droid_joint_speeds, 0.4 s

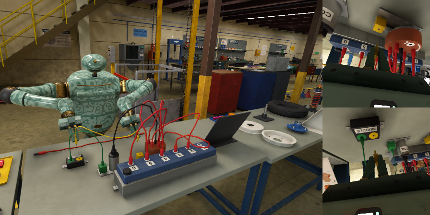R joints 116 55 -106 124 69 -73 93, 586 -204 133, 70 12 -70, -17 99 0, 10. L joints 120 19 -112 89 83 -80 114, 688 101 137, 68 12 -72, -18 98 -1, 10. Torso joints 211. Base. Camera 1583 -284 627, -82 49 -31, 49 87 6

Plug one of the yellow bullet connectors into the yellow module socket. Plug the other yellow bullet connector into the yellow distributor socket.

[-0.30, -0.16, -0.03, -0.30, -0.35, 0.22, -0.02, 1.00, -0.24, -0.10, -0.07, -0.33, -0.23, 0.27, -0.13, 1.00, 0.003, 0.000, 0.000, 0.000]
